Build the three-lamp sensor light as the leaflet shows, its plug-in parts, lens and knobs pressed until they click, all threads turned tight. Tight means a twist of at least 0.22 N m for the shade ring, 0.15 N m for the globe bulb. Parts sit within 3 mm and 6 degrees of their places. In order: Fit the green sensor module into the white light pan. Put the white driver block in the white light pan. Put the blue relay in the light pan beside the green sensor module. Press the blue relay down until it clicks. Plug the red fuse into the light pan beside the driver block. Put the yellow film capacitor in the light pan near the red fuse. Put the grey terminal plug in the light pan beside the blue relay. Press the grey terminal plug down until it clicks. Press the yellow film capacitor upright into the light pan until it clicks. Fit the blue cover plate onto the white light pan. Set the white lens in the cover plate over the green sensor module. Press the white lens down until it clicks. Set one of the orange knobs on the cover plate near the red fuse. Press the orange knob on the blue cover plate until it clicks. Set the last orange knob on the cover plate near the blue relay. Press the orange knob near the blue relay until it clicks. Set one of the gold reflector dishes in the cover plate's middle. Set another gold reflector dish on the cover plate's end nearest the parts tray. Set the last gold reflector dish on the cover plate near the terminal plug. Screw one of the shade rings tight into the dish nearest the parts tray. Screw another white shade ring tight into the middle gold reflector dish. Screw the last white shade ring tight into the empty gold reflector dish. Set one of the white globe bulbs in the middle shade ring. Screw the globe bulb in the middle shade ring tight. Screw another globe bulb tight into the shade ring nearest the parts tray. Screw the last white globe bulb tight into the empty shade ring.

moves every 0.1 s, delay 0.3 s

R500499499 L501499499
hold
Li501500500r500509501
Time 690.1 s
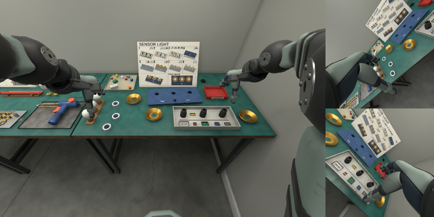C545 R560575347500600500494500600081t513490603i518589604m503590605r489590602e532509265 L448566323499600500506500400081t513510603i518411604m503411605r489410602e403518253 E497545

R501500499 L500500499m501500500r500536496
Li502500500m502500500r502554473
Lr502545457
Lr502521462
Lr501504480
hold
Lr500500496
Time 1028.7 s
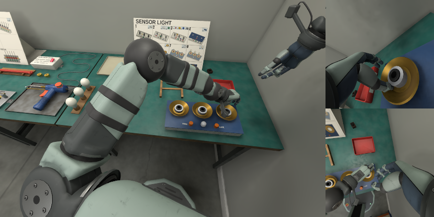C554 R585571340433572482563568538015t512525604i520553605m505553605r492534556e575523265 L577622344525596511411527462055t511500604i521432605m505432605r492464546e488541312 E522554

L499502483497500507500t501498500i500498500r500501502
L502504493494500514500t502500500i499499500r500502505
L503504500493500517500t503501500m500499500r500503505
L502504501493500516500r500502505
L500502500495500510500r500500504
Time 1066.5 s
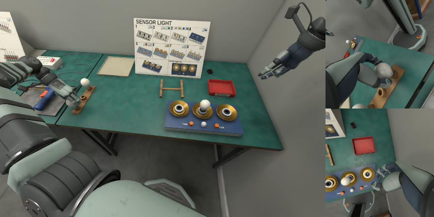C554 R585572340433572482563568538015t512525604i520553605m505553605r492534556e576523265 L388622348500600500407500537046t513490605i520431606m505432605r492466555e397550302 E522554

L501485498t500501500i500501500m500503500
L504473498t500496499i500502499e503483494
L517469498500496500500t500490499i500504499m500503499r500500498
L532473497500493500500t501486498i500505499m500504498
L544483496500491500500m500505498r500500497
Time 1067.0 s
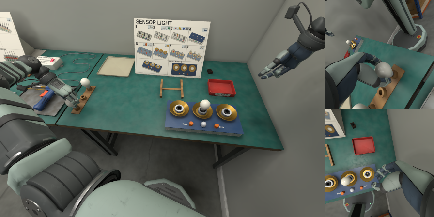C554 R585572340433572482563568538015t512525604i520553605m505553605r492534556e576523265 L388621348500600500407500537037t513487605i520436606m505438606r492466555e397549301 E522554

L551491496500491500500t501487498i499507499m500507498
L553495496500492500500r500500498
L554495496500492499500r500500498
L553495496500491499500m500506499r500500498
L553495496500491499500
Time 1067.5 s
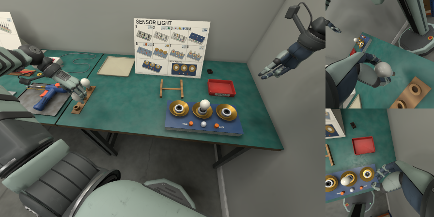C554 R585572340433572482563568538015t512525604i520553605m505553605r492534556e576523266 L402609348500600500404500527035t513485604i520436605m505438605r492466553e404532297 E522554

L553495496500492500500r500500498e523482499
L553495496500492500500e524484500
L553495496500491499500e522486499
L552495496501491499500r500499499e520488498
L553495496501491499500e520489498
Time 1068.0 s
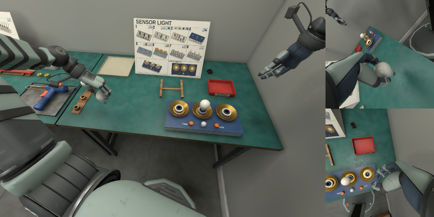C554 R585572340433572482563568538015t512525604i520553605m505553605r492534556e576523265 L433607346500600499401500511035t513485605i520437605m506439605r492466550e415520294 E522554

L553495495500492500500e520491500
L553495495500492500500
L553495496500492499500r500499499
L553495496500491499500
L552495496500491500500
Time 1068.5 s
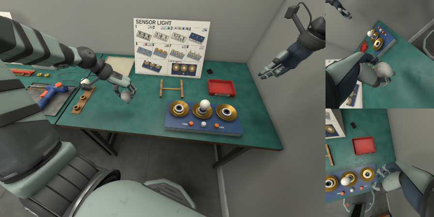C554 R585572340433572482563568538015t512525604i520553605m505553605r492534556e575523265 L461605345500600500400500495035t513485605i520437605m506439605r492465548e427513293 E522554

L553495496500492500500
L553495495500492499500
L552496495500491499500
L552496496501491499500e529500502
L549497496501492500500
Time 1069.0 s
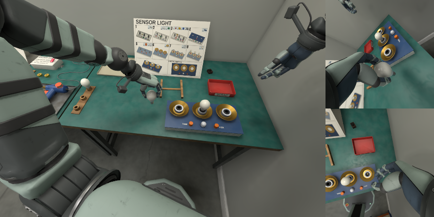C554 R585572340433572482563568538015t512525604i520553605m505553605r492534556e575523265 L489603343500600499402499479035t513485605i520437605m506439605r492464547e440509294 E522554

L543499496500493500500
L528509497500494499500
L512517499500496499500
L502513499
hold
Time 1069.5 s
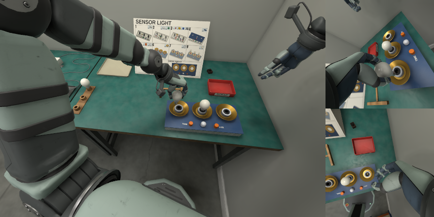C554 R585572340433572482563568538015t512525604i520553605m505553605r492534556e575522265 L514602342499600500406499465035t513485605i520437605m506439605r492464547e456509294 E522554

L499500499
hold
hold
L498502501
L497505502t502487498r500499500
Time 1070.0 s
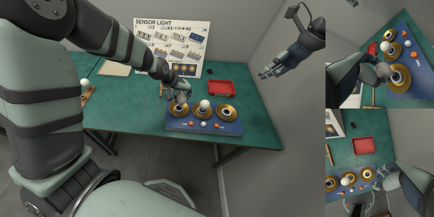C554 R585572340433572482563568538015t512525604i520553605m505553605r492534556e575522265 L518607341500600499408500461035t513485605i520437605m506439605r492464547e460510296 E522554

L497506503501499500500
L498506502
L498505501
L499504500
L499504499
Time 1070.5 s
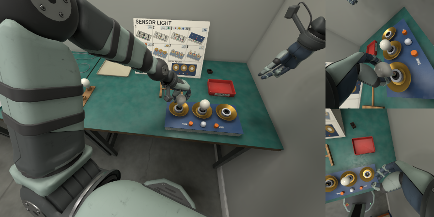C554 R585572340433572482563568538015t512525604i520553605m505553605r492534556e575522265 L517609343500600500408500461035t513486605i520437605m506439605r492464547e460511297 E522554

L500504499
L500504499
L500504499
L499504499
L500503499
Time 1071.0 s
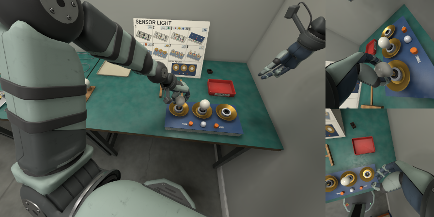C554 R585572340433572482563568538015t512525604i520553605m505553605r492534556e575522265 L517612343500600500408500461035t514486605i520437605m506439605r492464547e461513299 E522554

hold
L500503499
hold
L500499499
Lt500491499i500503500m500502499
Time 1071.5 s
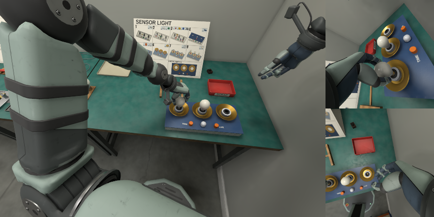C554 R585572340433572482563568538015t512525604i520553605m505553605r492534556e575523266 L517613343500600501408500461035t514486605i520437605m506440605r492464547e461513300 E522554

L500500499t500497500i500501500m500501500
L500501499t500501500i500500499m500499500
L500500499i500499500
L501499499t500501500m500499500
L502496499t500501500i500498500m500498500
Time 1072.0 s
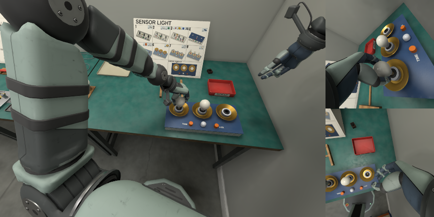C554 R585572340433572482563568538015t512525604i520553605m505553605r492534556e575522265 L517614343500600500408500461032t514484605i520438605m506441605r492464547e461514300 E522554

L504494499t500503500i500497500m500497500
L505493499t500506500i500493500m500491500r500501502
L505493500t500505499i500495500r500501504
L504495509r500501504
L504498517i500499500r500501505
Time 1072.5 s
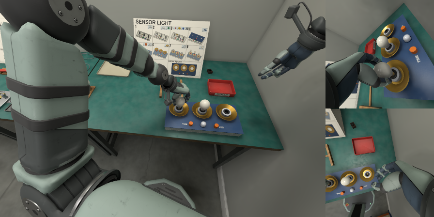C554 R585572340433572482563568538015t512525604i520553605m505553605r492534556e575522265 L517613343500600500408500461037t513488605i520437605m506439605r492464547e462513300 E522554

L509500520t499496500r500501504
L517500516t499494500r500501504
L523500505t500493500
L524499494t502492500
L519499484t504493500
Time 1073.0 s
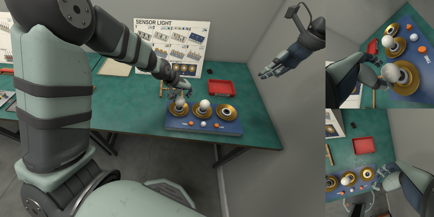C554 R585572340433572482563568538015t512525604i520553605m505553605r492534556e575523266 L520612348500600500408500461054t513498604i520431605m506431605r492465553e463515303 E522554

L511500477t506496501
L500501474t506500501
L489502477t506503501
L481502485500500500500t503505500
L476501493t501506500
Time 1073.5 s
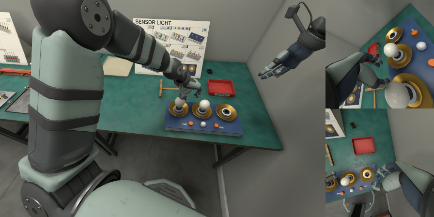C554 R585572340433572482563568538015t512525604i520553605m505553605r492534556e575522265 L530611346500600501408501461043t510486604i520431605m506431605r492466556e469516301 E522554

L477501504t498506500
L479501513t495506500
L487500520t492504500
L497500524t491500500
L509500522t492497500
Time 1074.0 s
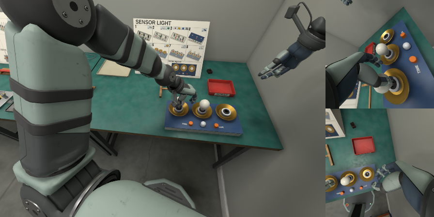C554 R585572340433572482563568538015t512525604i520553605m505553605r492534556e575523266 L522612341500600500408500461046t520490604i520431605m506431605r492466556e464513299 E522554

L517500515t495494500
L522499504t498493500
L523498495t501493500
L518499485t503495500
L511500478t506496501
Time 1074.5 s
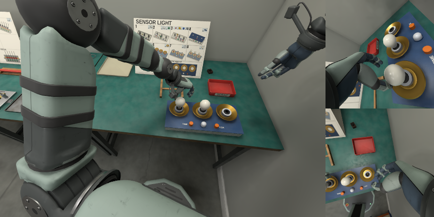C554 R585572340433572482563568538015t512525604i520553605m505553605r492534556e575523265 L522612350500600500408500461053t509497604i520431605m506431605r492466556e465517303 E522554

L500501475t507500501
L490502477t508503501
L481502484t506506501
L475501493t503508500
L474501504t500509500
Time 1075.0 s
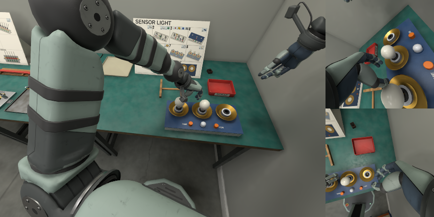C554 R585572340433572482563568538015t512525604i520553605m505553605r492534556e575522265 L530612344500600501408500461041t509485604i520431605m506431605r492466556e469515300 E522554

L478501513t497508500
L486501521t493506500
L496500524t492502500
L508500521t491497500
L517499515t494494500
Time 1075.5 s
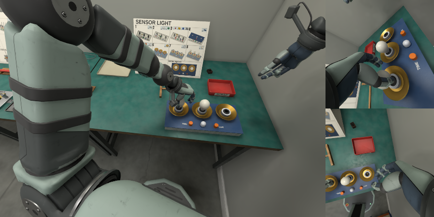C554 R585572340433572482563568538015t512525604i520553605m505553605r492534556e575523266 L520612342500600500408500461051t520494605i520431605m506431605r492466556e463513300 E522554

L522499505t497492500
L523499496t501491500
L519499485t504491500
L511500478t506493500
L500500475t507498500
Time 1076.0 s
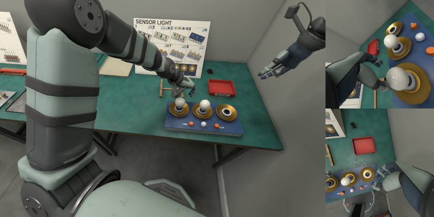C554 R585572340433572482563568538015t512525604i520553605m505553605r492534556e575522265 L525613351500600500408500461054t507498604i520431605m506431605r492466556e466517303 E522554

L490501477t507502501
L481502483t506506501
L477502491t503508501
L482501498t500508501
Lt498507500
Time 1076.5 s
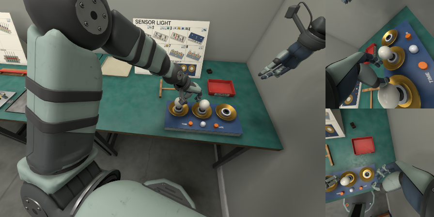C554 R585572340433572482563568538015t512525604i520553605m505553605r492534556e575522265 L529612342500600501408500461040t512484604i520431605m506431605r492466556e468515299 E522554

Lt496506500
Lt495504500
L498499501t494502500
L491499507
L486499513t495499499
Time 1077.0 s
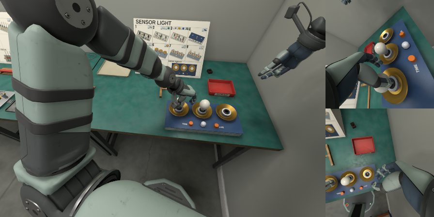C554 R585572340433572482563568538015t512525604i520553605m505553605r492534556e575523265 L523613340500600500408500461049t517493605i520431605m506431605r492466556e465513299 E522554

L489499520t494497499
L498499523t494495499
L509500520t496493500
L518500514t498493500
L522500504t501495500
